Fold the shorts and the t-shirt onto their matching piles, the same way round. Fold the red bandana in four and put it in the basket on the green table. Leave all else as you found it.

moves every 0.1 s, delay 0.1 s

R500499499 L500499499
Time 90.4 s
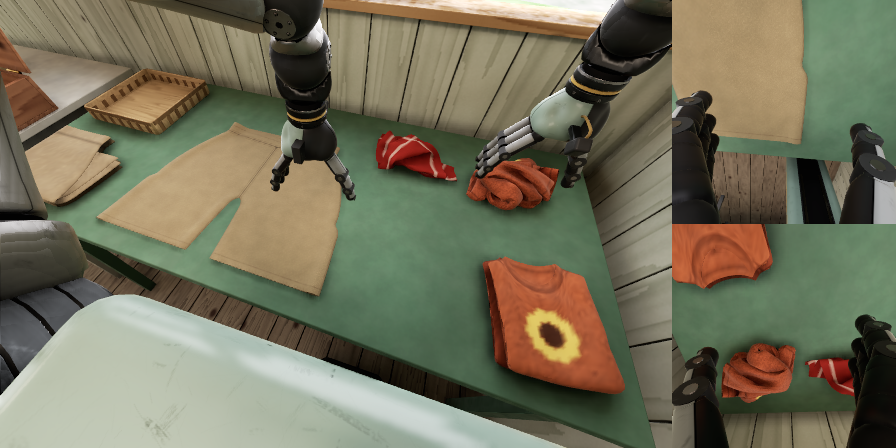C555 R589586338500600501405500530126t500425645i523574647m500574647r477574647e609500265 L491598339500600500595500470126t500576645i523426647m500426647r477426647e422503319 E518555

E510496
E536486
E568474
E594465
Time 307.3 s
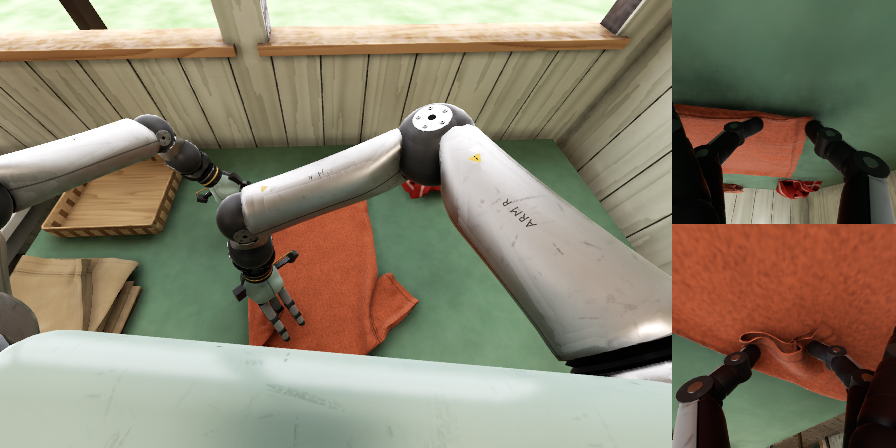C557 R459659294490599489573500432045t500468645i523601631m500531647r477602629e533558312 L440661363548588503491502600040t500530645i523399631m500472647r477398630e381568296 E505557

L501504498
L501499498
hold
Rm500500499
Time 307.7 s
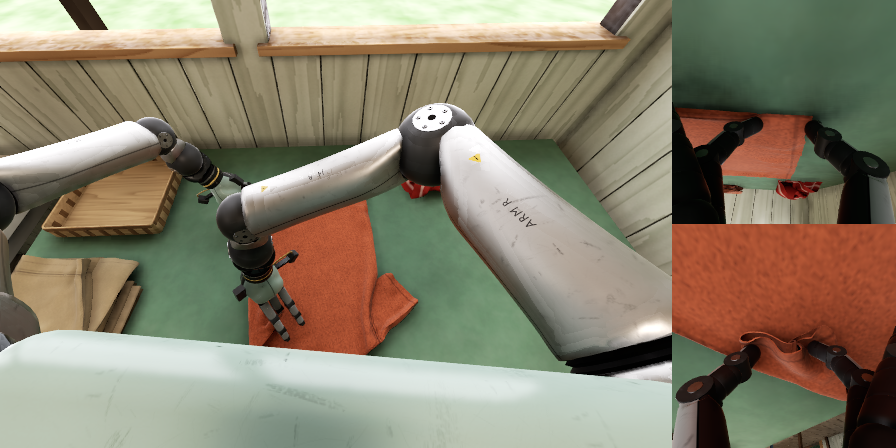C557 R459659294490599489573500432045t500468645i523601631m500531647r477602629e533558312 L441662363548588503491501600040t500530645i523399631m500472647r477398630e381568296 E505557

R501499499
hold
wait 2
R501498499 L501496498
R501497499m500500501 L502494497
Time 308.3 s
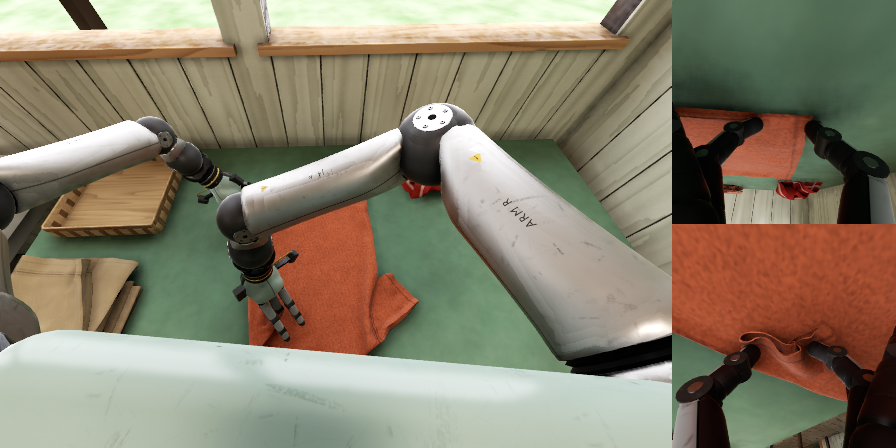C557 R459659294490599489573500432045t500468645i523601631m500530646r477602629e533558312 L441662363548588503491501600040t500529645i523399631m500472647r477398630e381568296 E505557

R501497499 L503495495
L505498493
L504501494
L502503497
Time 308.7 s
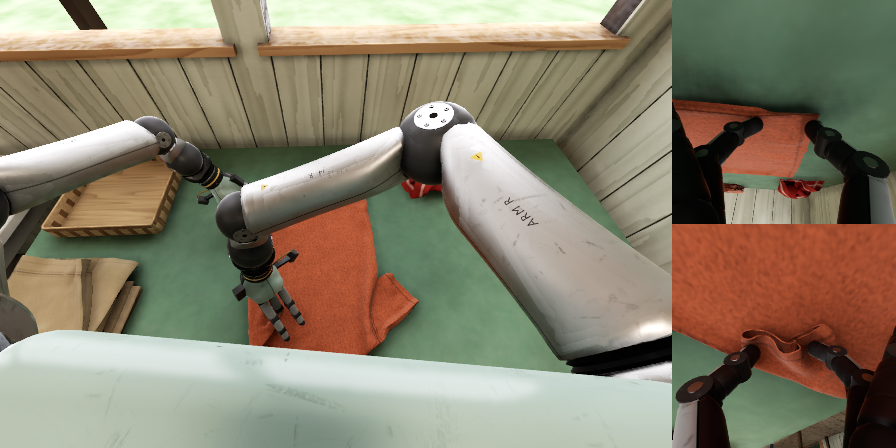C557 R459658294490599489573500432045t500468645i523601631m500531647r477602629e534557312 L442661361548588503491502600040t500530645i523399631m500472647r477398630e380568295 E505557

hold
hold
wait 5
L500500499
L500501499
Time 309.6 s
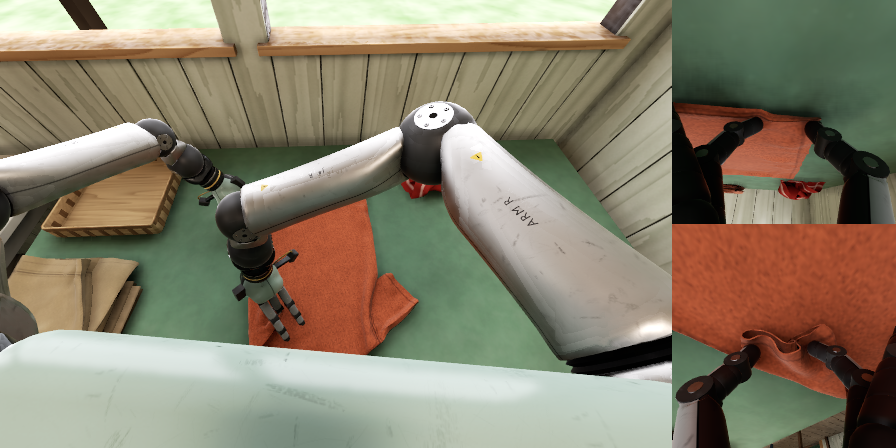C557 R459658294490599489573500432045t500468645i523601631m500530647r477602629e534557312 L442661360548588503491502600040t500530645i523399631m500472647r477398630e380568295 E505557

L501502499
hold
R501499499 L501502498
L501502498500500500500
hold
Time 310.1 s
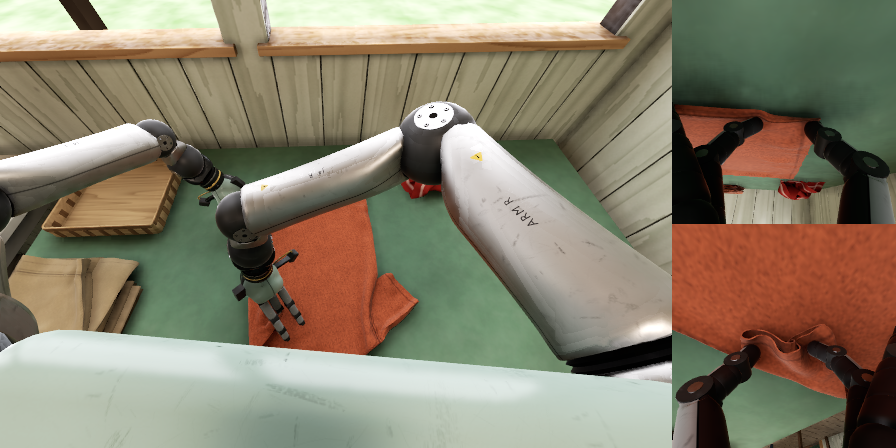C557 R459658294490599489573500432045t500468645i523601631m500530647r477602629e534557312 L442662361548588503491501600040t500529645i523399631m500472647r477398630e380569295 E505557

hold
Lt500501501
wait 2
Lt500497500i500498498m500504500
L501502497t500495500m500505500
hold
L501502496t500495500m500505500
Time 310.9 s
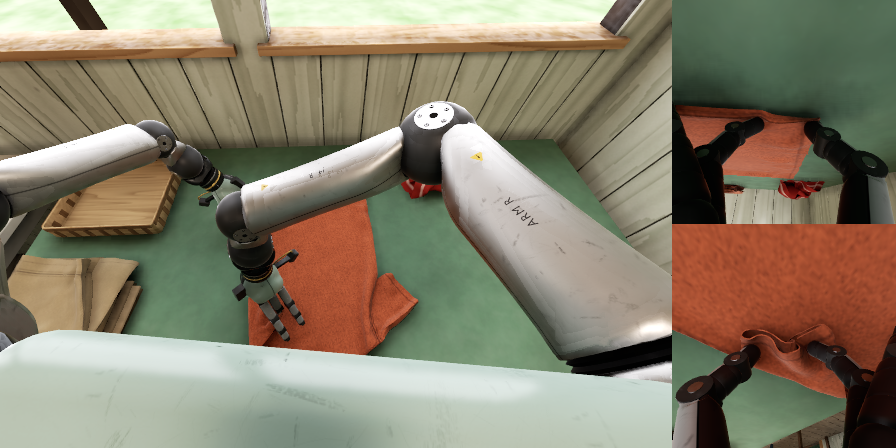C557 R459658294490599489573500432045t500468645i523601631m500530647r477602629e534557312 L442662361548588504491501600038t500529645i523400631m500473647r477398630e379569295 E505557

Lt500495500m500505500
L501502496t500495500m500505500
L501502495t500495500m500505500
Lt500495500m500505500
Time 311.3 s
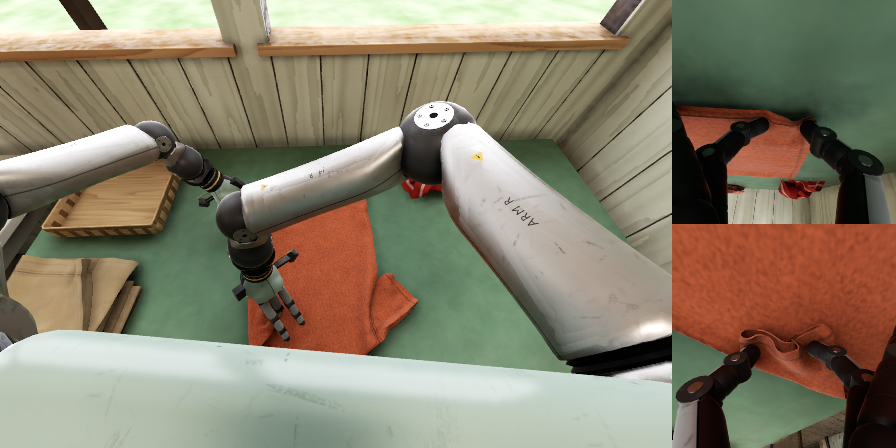C557 R459658294490599489573500432045t500468645i523601631m500530647r477602629e534557312 L442662360548588504491501600029t500525645i523400632m500478647r477398630e379569294 E505557

L501502496t500495500m500505500
L501502496t500495500m500506500
L501502496t500495500m500506500
L501502496t500495500m500506500
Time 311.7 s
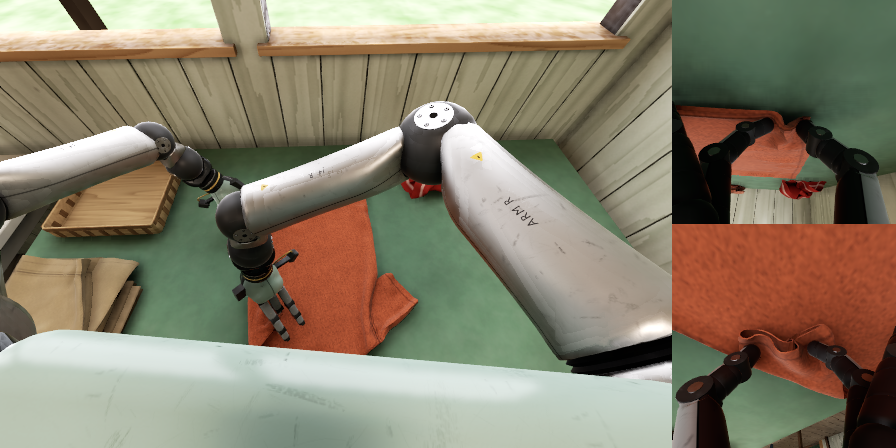C557 R459658294490599489573500432045t500468645i523601631m500530647r477602629e534557312 L442662359548588504491501600021t500521645i523400632m500483647r477398630e379568294 E505557

L501502495t500495500m500506500
Lt500494500m500506500
L501502496m500506500
L501503496t500494500m500507500
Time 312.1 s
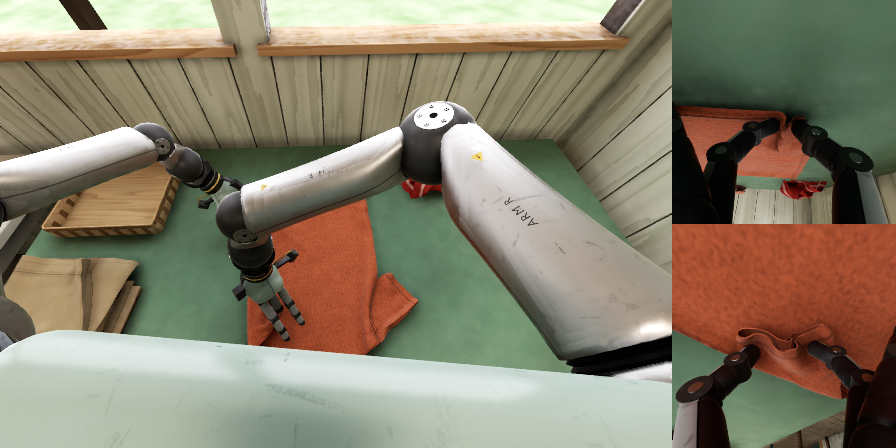C557 R459658294490599489573500432045t500468645i523601631m500530647r477602629e534557312 L442662358548588504491501600009t500516645i523400632m500489647r477398630e378568293 E505557

L500502496t500494500m500507499
Lt500494500m500507499
Lt500497499m500504498
Lt500487494i500499499m500520490r500501501
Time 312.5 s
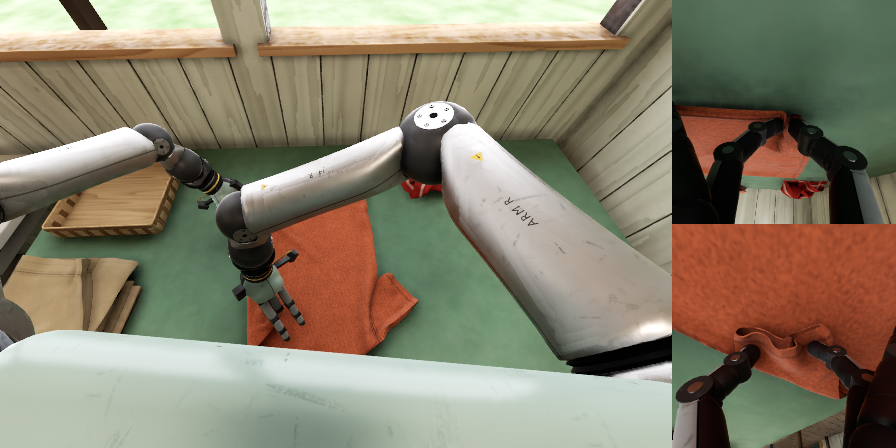C557 R459658294490599489573500432045t500468645i523601631m500530647r477602629e534557312 L442662358548588504491501600001t500512646i523401632m500493647r477399630e378568293 E505557

Lt500477487i500502502m500534478r500504503
Lt500470482i500505504m500542469r500507506
Li500507505r500507506
Li500507505r500506505
Li500507505r500506505
Li500507504r500505504
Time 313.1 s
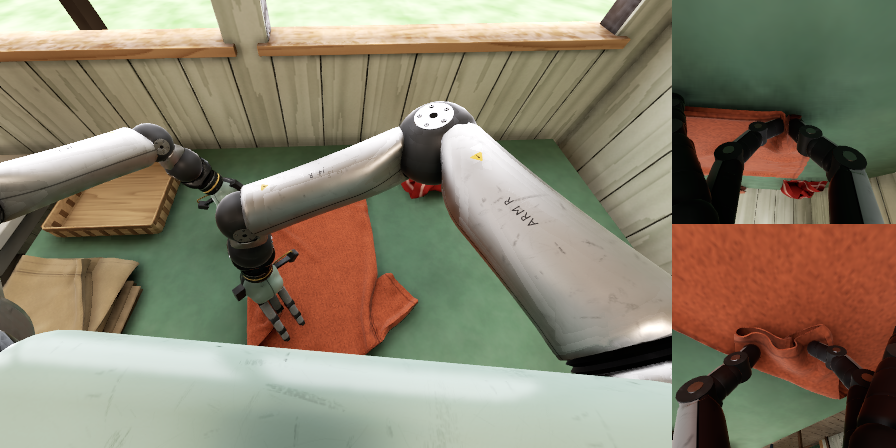C557 R459658294490599489573500432045t500468645i523601631m500530647r477602629e534557312 L442662358548588504491501600000t500512645i523408638m500494647r477406637e378568293 E505557

Li500506504
Rt500503500i500502498m500496500
Rt500505500m500494500 L501502498i500506503
Li500504502
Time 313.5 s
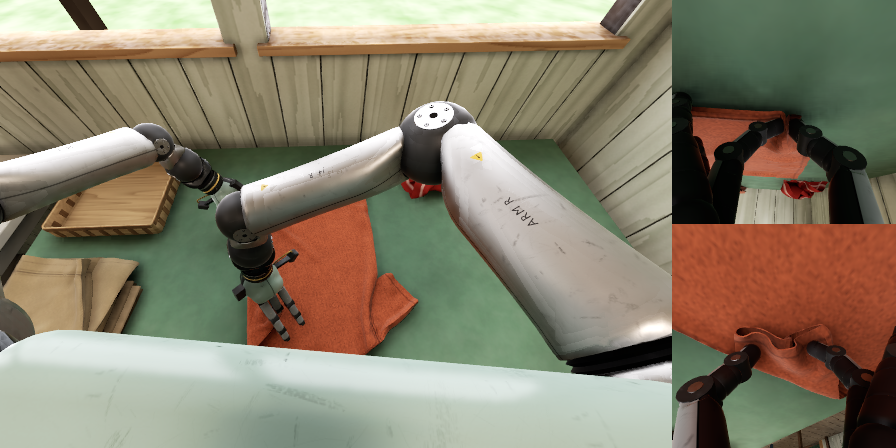C557 R459658294490599489573500432043t500469645i523600631m500529647r477602629e534557312 L442662358548588503491501600000t500512645i523412640m500494647r477412640e378568293 E505557

Rt500505500m500494500
Rt500505500m500494500 Li500506503r500499499
Rt500505500m500494500
Rt500505500m500494500
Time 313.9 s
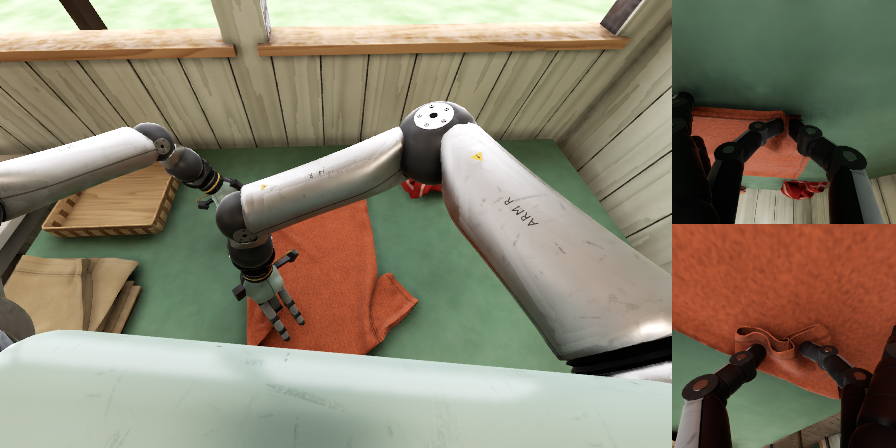C557 R459658294490599489573500432030t500474645i523600632m500522647r477602629e534557312 L442662358548588503491501600000t500512645i523414641m500494647r477413641e378568293 E505557

Rt500505500m500494500 Li500506503
Rt500505500m500494500 Li500506503
Rt500505500m500494500
Rt500505500m500494500 Li500506503
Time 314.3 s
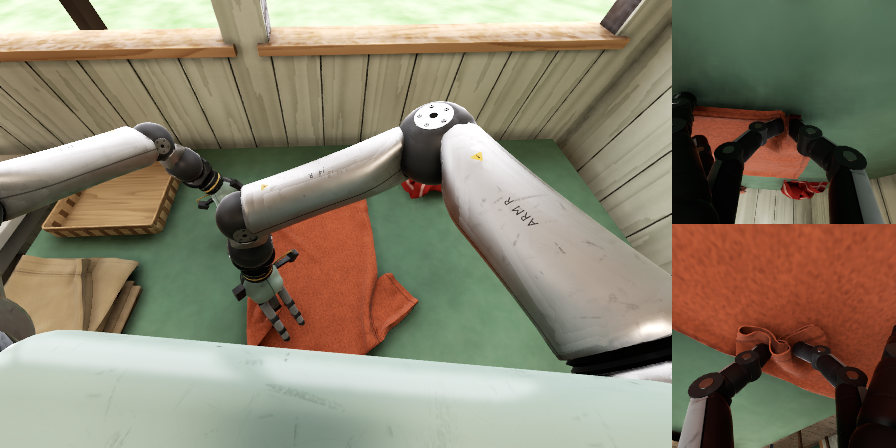C557 R459658294490599489573500432018t500479645i523600632m500515647r477602629e534557312 L442662358548588503491502600000t500512645i523415642m500494647r477415643e378568293 E505557

Rt500505500m500494500
Rt500505500m500494499 Li500506503
Rt500505500m500494499
Rt500505500m500494500
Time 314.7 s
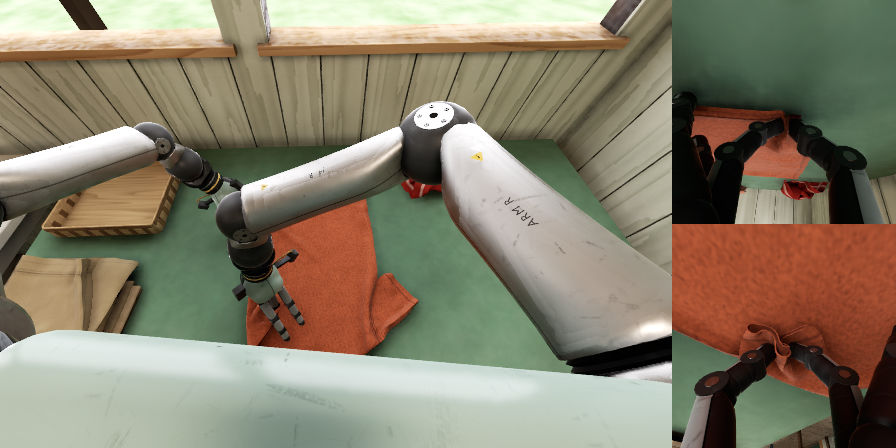C557 R459658294490599489573500432008t500484645i523600632m500510647r477602629e534557312 L442661358548588503491502600000t500512645i523415642m500494647r477415643e378568294 E505557

Rt500505500m500495500 Li500506503
Rt500505500m500494500
Rt500506499m500493499
Rt500507499
Rt500511495i500502498m500484492r500499501
Rt500521489i500499501m500469480r500495504
Rt500530482i500496503m500457467r500494505
Rt500531482i500494505m500457467r500494505
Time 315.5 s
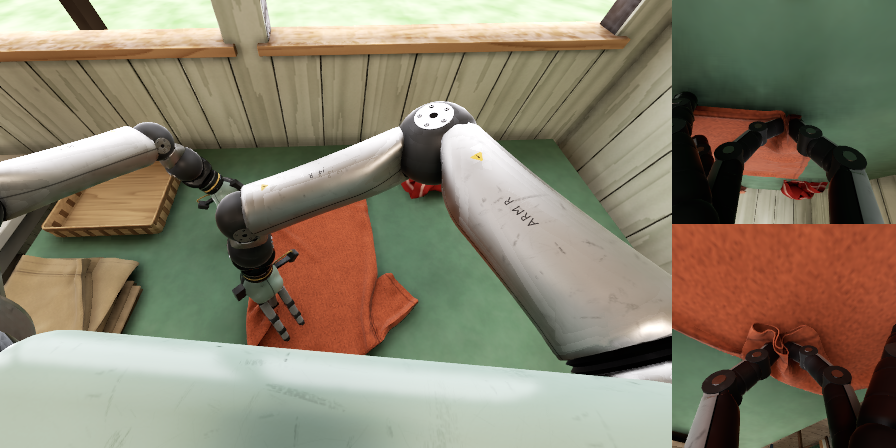C557 R459658294490599489573500432001t500488646i523599632m500506648r477601630e534557312 L442661358548588502491502600000t500512645i523415642m500494647r477415643e378568294 E505557

Ri500493505r500494505
Ri500493505r500493505
Rr500493505
Ri500494504r500493504
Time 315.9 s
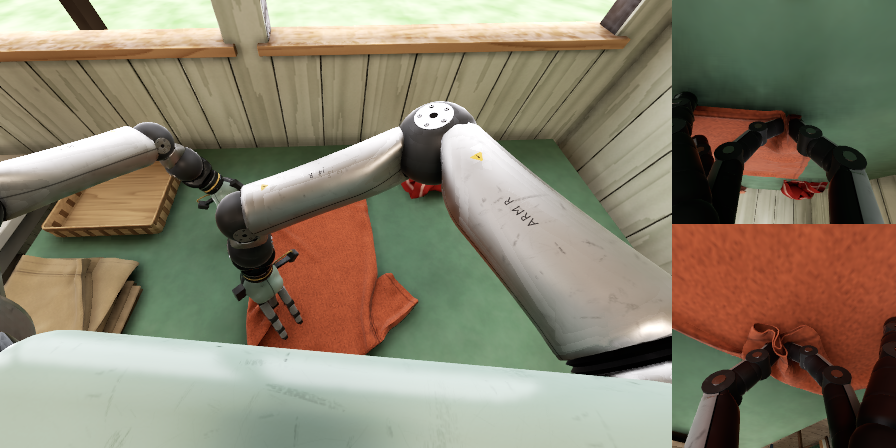C557 R459658294490599489573500432000t500488646i523592638m500505648r477594636e534557312 L442661358548588502491502600000t500512645i523415642m500494647r477415643e378568294 E505557

Ri500495503r500493504
Rr500493504
Ri500497501r500493504
Ri500497501r500493503
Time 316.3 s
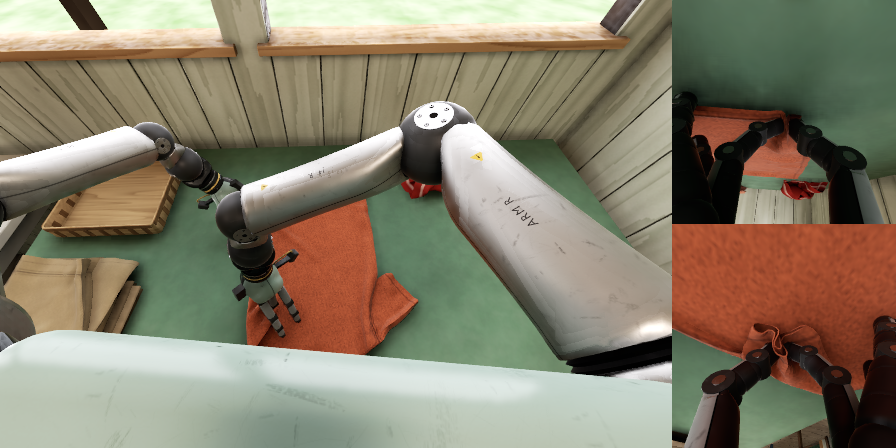C557 R459658294490599489573500432000t500488646i523587641m500505648r477586641e534557312 L442661358548588502491502600000t500512645i523415642m500494647r477415643e378568294 E505557

Ri500497502
Ri500495502
Rr500499501
Ri500498501
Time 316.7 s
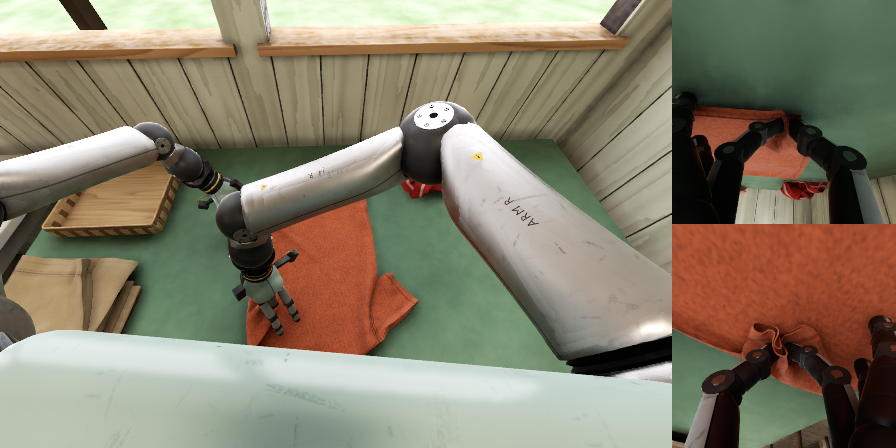C557 R459658294490599489573500432000t500488646i523583643m500505648r477579644e534557312 L442661358548588502491502600000t500512645i523415642m500494647r477415643e378568294 E505557

Ri500498501
hold
Rr500499500
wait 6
R502497499 L501500498501500501500
R503495499500501500500 L502498499501500502500
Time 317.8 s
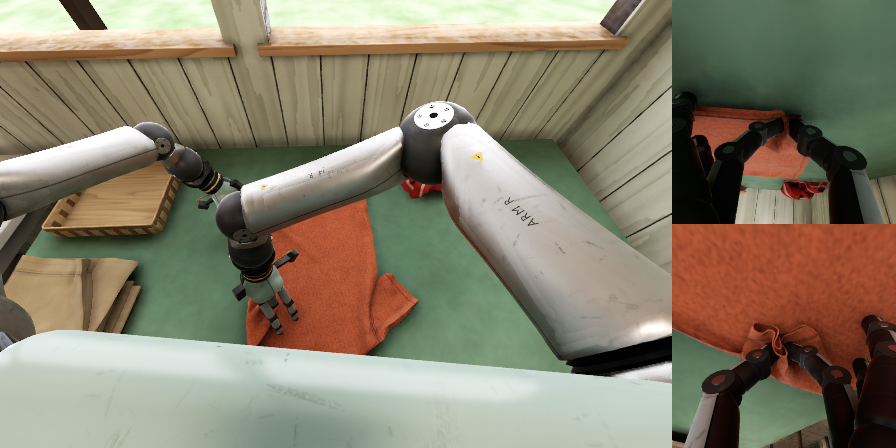C557 R459658294490599489573500432000t500488646i523578645m500505648r477577645e534557312 L442661358548588502491502600000t500512645i523416642m500494647r477415643e378568294 E505557

R505493499500503500500 L503495499501500504500i500506503
R507492499500503500500 L504492499501500505500
R509491499500503500500 L505490500501500506500t500473484i500504502m500538473
R510492499500503500500 L506490500500500506500t500478489i500504502m500531481r500497498
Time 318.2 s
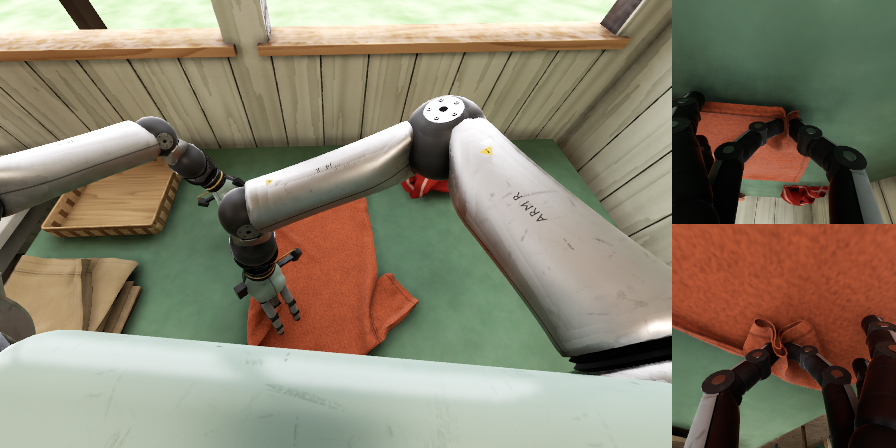C557 R461655294489599489571500429000t500488646i523578645m500505648r477577645e536556313 L443659358542591503491501600000t500512646i523421645m500494647r477415643e379567294 E505557

R510494499501503500500 L508491499499500507500t500484493i500504502m500523488r500498499
R511495500501503499500 L509491499499500508500t500485493i500502501m500523489r500497498
R512496500500502499500 L509491500500499509500i500500499
R513496499500502500500 L511490500500500509500i500498499r500497498
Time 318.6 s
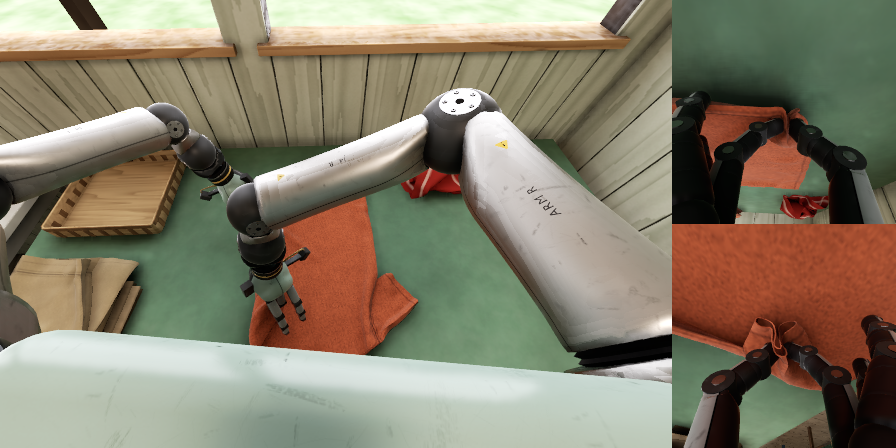C557 R465653294489599490568500427000t500488646i523578645m500505648r477577645e540555314 L445656358534594502491501600001t500512646i523425646m500494647r477415643e382565298 E505557

R514496499501503500500 L512491499499500509500
R514496499 L512491500499500508500
R514497499500502499500 L513492499500500508500
R513497499500502499500 L513493500500500509500r500496498e520491517
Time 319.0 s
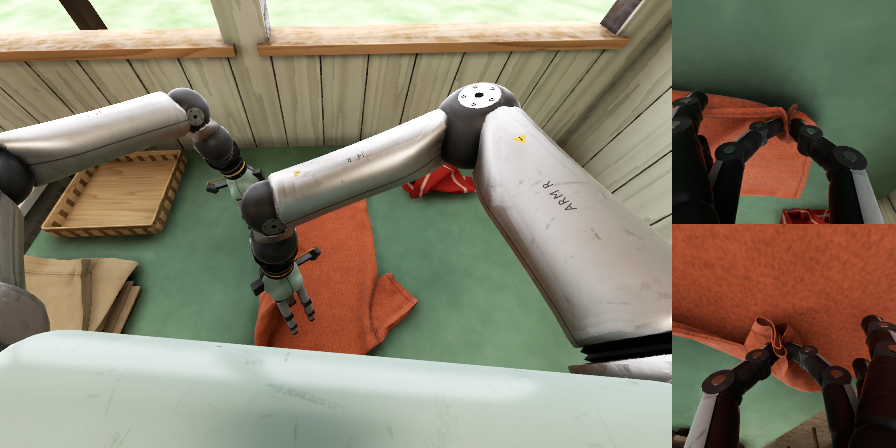C557 R470652294489599491565500424000t500488646i523578645m500505648r477577645e545554315 L450653358522598502491500600001t500512646i523423645m500494647r477415643e387563304 E505557

R513498499501503499500 L512495499499500509500e523488519
R514499499501503499500 L512495500499500509500e523488517
R514499499 L512497499500500509500e524491517
R513499499500502500500 L511499500500500509500r500501500e526491517
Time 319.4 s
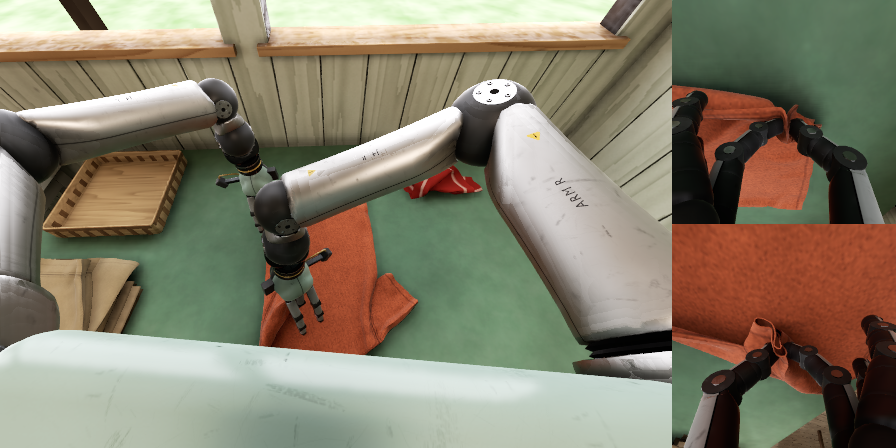C557 R477651294491599493562500421000t500488646i523578645m500505648r477577645e549553316 L455650358507600501491500600001t500512646i523423645m500494647r477412640e396558311 E505557

R513500499500503500500 L510500499499500509500r500502501e526492514
R513501499501503499500 L510501499499500509500r500502501e528494514
R513502499501503499500 L510503499500500508500r500504502e528494514
R513503499500503500500 L510504499500500509500e530495512
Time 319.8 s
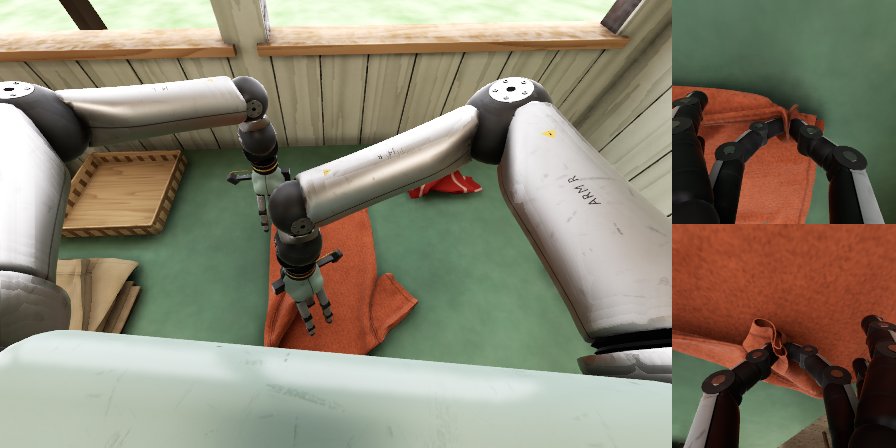C557 R481651294491599493559500420000t500488646i523578645m500505648r477577645e554553316 L458651359496600500491500600001t500512646i523423645m500494647r477413641e406555317 E505557

R513503499500503500500 L510503500500500509500r500504502e532494512
R513504498500503499500 L511505499500500509500r500504502e533497511
R513503499500503499500 L510504499500500509500e533499510
R512502500501503500500 L510504499499500508500r500503501e534498509
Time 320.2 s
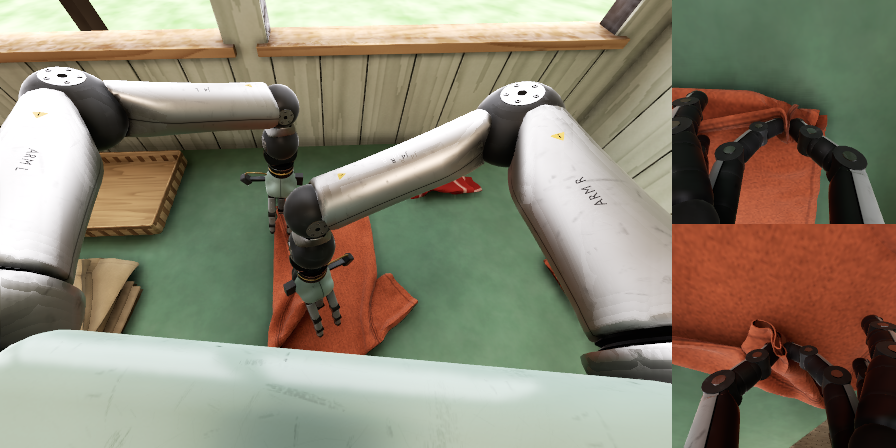C557 R486653294492599494556499417000t500488646i523578645m500505648r477577645e558554317 L462653359483599500491499600001t500512646i523423645m500494647r477418643e419553322 E505557

R512504499 L510506499499500508500e535500507
R512503500500502500500 L510505500500500507500r500502501e533500506
R511503499500502500500 L510506500500500506500r500502501e531501505
R509503499500502500500 L508506499500500505500e527500502
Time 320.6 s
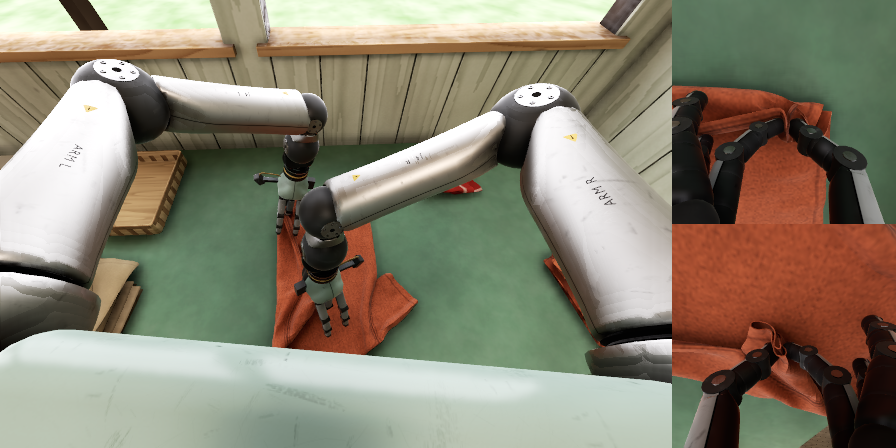C557 R491655295491599495553500415000t500488646i523578645m500505648r477577645e563555317 L466656359472596499491499600001t500512646i523423645m500494647r477421644e433552325 E505557

R506503499 L506504499500500504500e522501502
R504501500 L504501500e513500501
L501502498500500501500e508501501
hold
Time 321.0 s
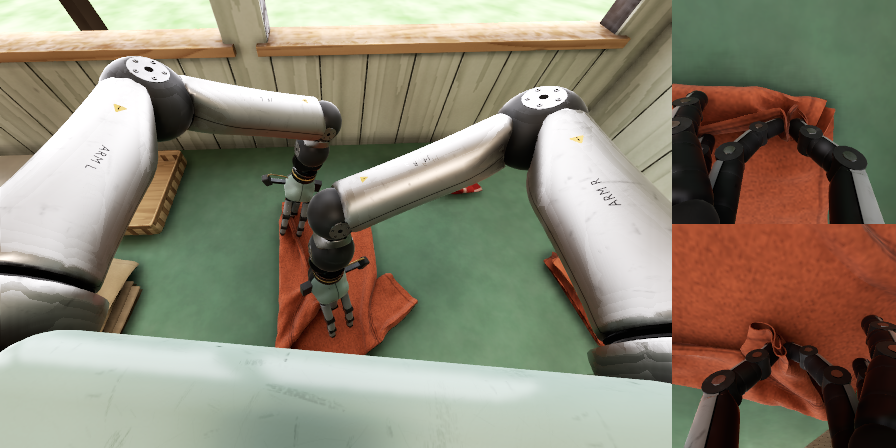C557 R494656295491599495551500414000t500488646i523578645m500505648r477577645e565555317 L468658359466594498491499600001t500512646i523423645m500494647r477422645e441552326 E505557

L500499499
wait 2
Rt500526485i500502499m500463473r500503499 Lt500488494i500497499m500518490r500498499
Rt500507494i500511494m500487490r500512494 Lt500502498i500488493m500500497r500488494
Rt500484499i500518489m500518499r500519489 Lt500519499i500482489m500478499r500480488
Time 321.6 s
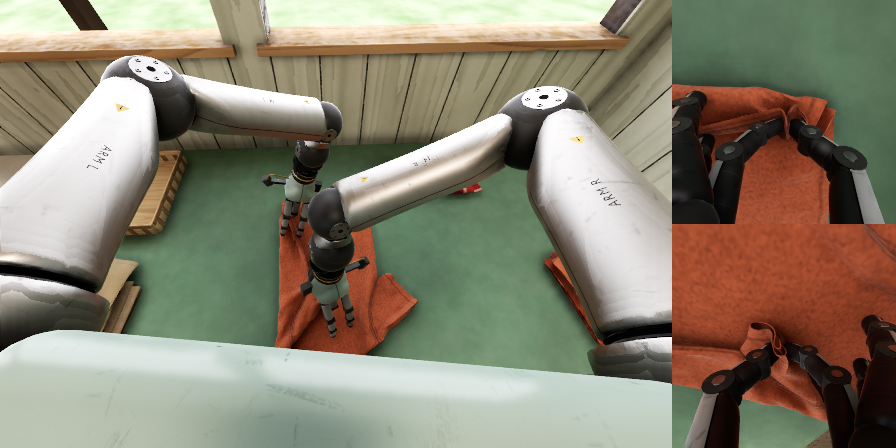C557 R494656295491599495551500414000t500488646i523578645m500505648r477578645e565555316 L469658359466594498491499600001t500512646i523422645m500494647r477422645e442551326 E505557

Rt500475499i500518488m500530499r500518488 Lt500524500i500484490m500471500r500483490
Rt500472500i500513491m500534500r500513491 Lt500524500i500487491m500471500r500488492
Rt500482500i500509493m500522500r500509492 Lt500514500i500491493m500484500r500492493
Rt500492500i500506495m500508500 Li500493494
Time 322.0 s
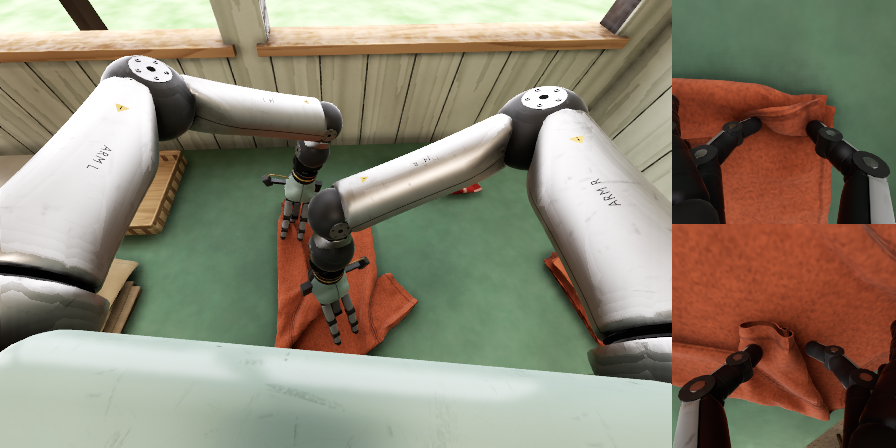C557 R494656295491599495551500414041t500470645i523597634m500528647r477597634e565555316 L468658359466594498491499600042t500531645i523404635m500471647r477403634e442551326 E505557

hold
Rm500498500
Rt500501500r500502498 Lr500499499
Rm500499500
Rr500502498
hold
Rr500502498
hold
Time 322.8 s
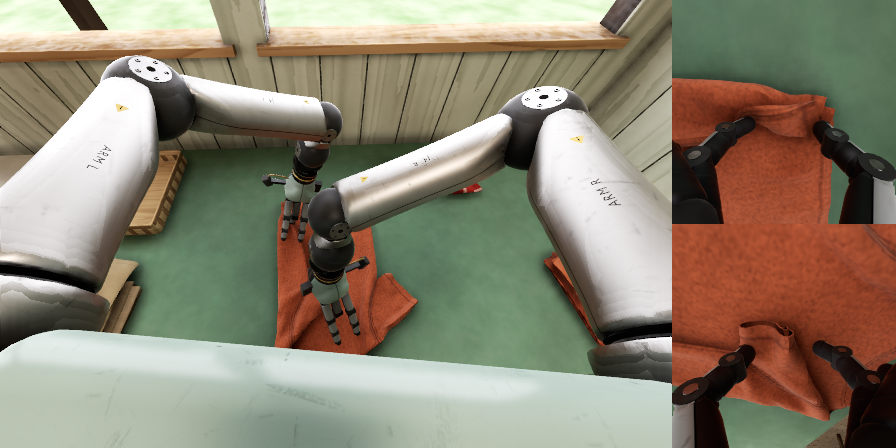C557 R494656295491599495551500414055t500463645i523602629m500536647r477596635e565555316 L468658359466594498491499600055t500537645i523398629m500465646r477398629e442551326 E505557

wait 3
Rr500505496
hold
Rr500504497
Rr500504496
Rr500504497
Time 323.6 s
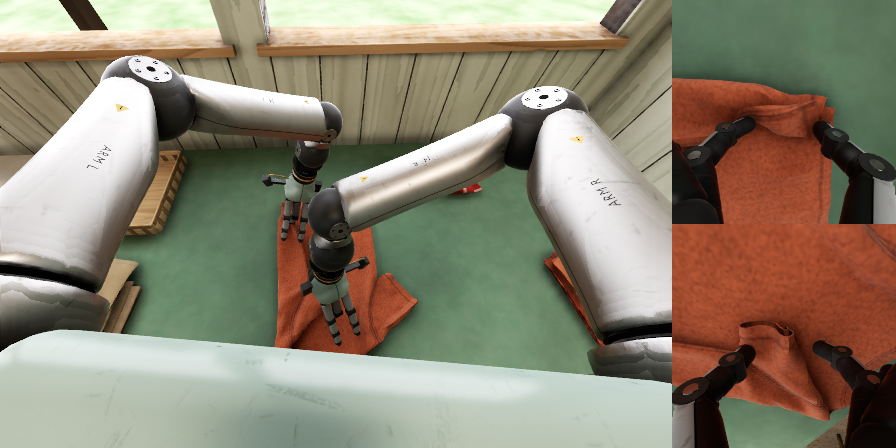C557 R494656295491599495551500414055t500463645i523602629m500536647r477599632e565555316 L468658359466594498491499600055t500537645i523398629m500465646r477398629e442551326 E505557

R501499499 L501499499
R502499499 L503499499500500499500
R503499499500500501500 L506499499500500497500e501496501
R505499500 L507499500501500496500e501492500
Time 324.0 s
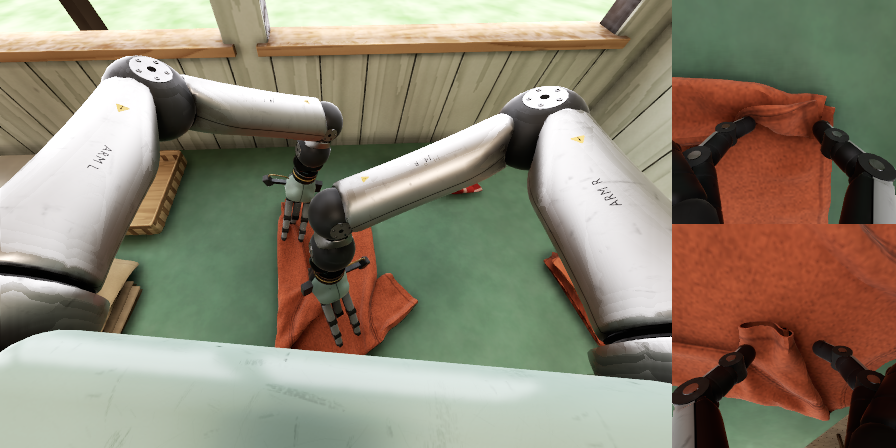C557 R495656295491599495551500414055t500463645i523602629m500536647r477602629e566555316 L469658359467594498491499600055t500537645i523398629m500465646r477398629e442551326 E505557

R506498500499501501500 L509499500501500495500e499494500
R507498499499501502500 L511499499500500494500
R508498499499500502500 L511499500500500494500
R508498500499500502500 L511499501500500494500
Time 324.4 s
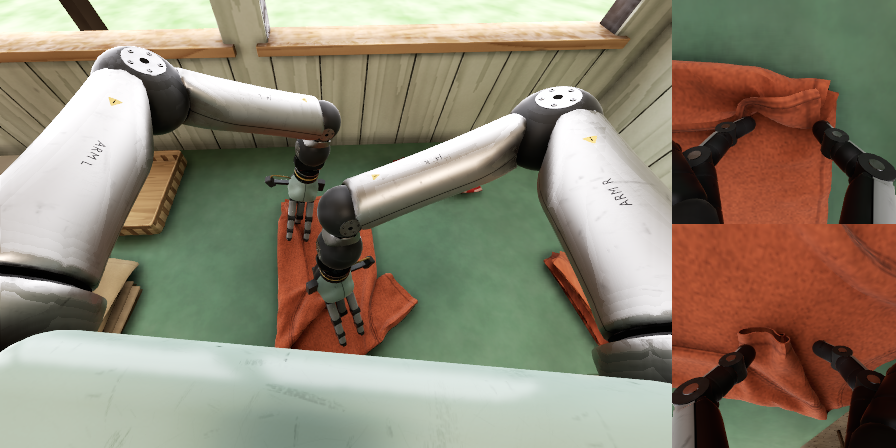C557 R497656295489599494550500414055t500463645i523602629m500536647r477602629e570555316 L473658360474596499491499600055t500537645i523398629m500465646r477398629e441549326 E505557

R508497499 L511499500500500494500
R508496499499500501500 L511499500501500494500
R508495500499500502500 L511499500501500494500
R508494500 L511499500500500493500
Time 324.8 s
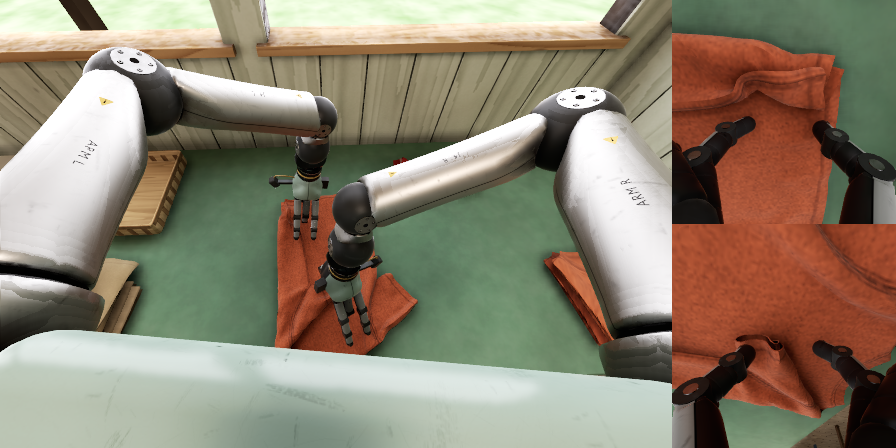C557 R500655295487599492550500414055t500463645i523602629m500536647r477602629e576555315 L478658360482598499491499600055t500537645i523398629m500465646r477398629e438549326 E505557

R509493499499500501500 L511499500500500493500
R509492500499500502500 L510498500501500493500
R509492499 L510498501501500493500
R508493499 L509498501500500494500
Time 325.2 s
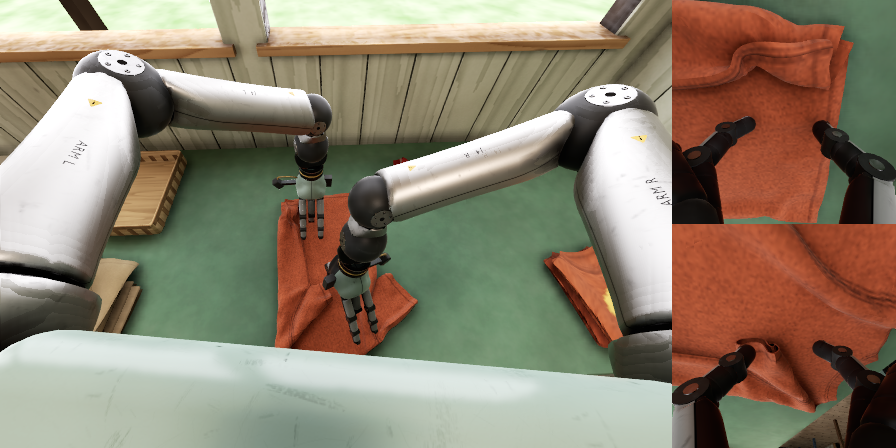C557 R504652296484598491550500414055t500463645i523602629m500536647r477602629e583553314 L483658361492600500491499600055t500537645i523398629m500465646r477398629e435550325 E505557

R506494500499500501500 L507498500500500496500
R504495500 L505498500501500497500
R502497499 L503499499
L501499499500500499500
